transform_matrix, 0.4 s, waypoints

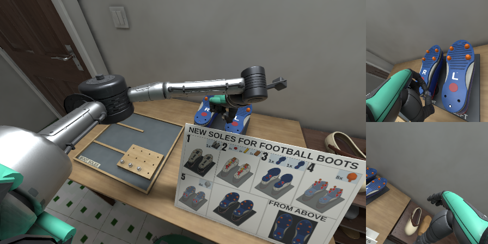R 481 -335 551, 0 0 -100, 100 0 0, 96, tips 15 -12 123, 21 106 124, 4 106 125, -13 107 122, -28 104 102. L 534 32 188, -1 -1 -100, -80 -60 1, 4, tips 18 -33 107, 18 -59 108, 7 -45 62, -11 -43 56, -22 -42 51. Base. Head 20 39. Camera 128 29 554, 66 27 -71, 34 -94 -4
right matrix: -0.002 1.000 -0.004 0.481 1.000 0.002 0.000 -0.335 0.000 -0.004 -1.000 0.551; gripper: 0.096; thumb: 0.015 -0.012 0.123; index: 0.021 0.106 0.124; middle: 0.004 0.106 0.125; ring: -0.013 0.107 0.122; little: -0.028 0.104 0.102
left matrix: 0.597 -0.802 -0.008 0.534 -0.803 -0.597 -0.008 0.032 0.002 0.011 -1.000 0.188; gripper: 0.004; thumb: 0.018 -0.033 0.107; index: 0.018 -0.059 0.108; middle: 0.007 -0.045 0.062; ring: -0.011 -0.043 0.056; little: -0.022 -0.042 0.051
base: 0.000 0.000 0.000
head: 0.349 0.681

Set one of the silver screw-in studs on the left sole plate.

right matrix: -0.002 1.000 -0.004 0.480 1.000 0.002 0.001 -0.335 0.001 -0.004 -1.000 0.551
left matrix: 0.732 -0.681 -0.002 0.537 -0.681 -0.732 -0.003 -0.025 0.000 0.003 -1.000 0.160; gripper: 0.000; thumb: 0.018 -0.039 0.104; index: 0.020 -0.051 0.103; ring: -0.010 -0.043 0.056; little: -0.022 -0.042 0.050
